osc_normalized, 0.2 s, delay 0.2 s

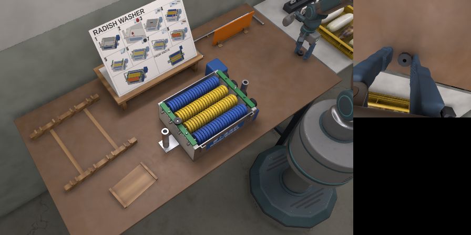R 473 -124 15, -1 0 -100, 98 18 -1, 45. Base. Camera -240 927 1172, 46 -23 -86, -44 -90 0

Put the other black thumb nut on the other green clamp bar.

[0.001, 0.000, 0.030, 0.000, 0.000, 0.000, 0.40, 0.000, 0.000, 0.000]
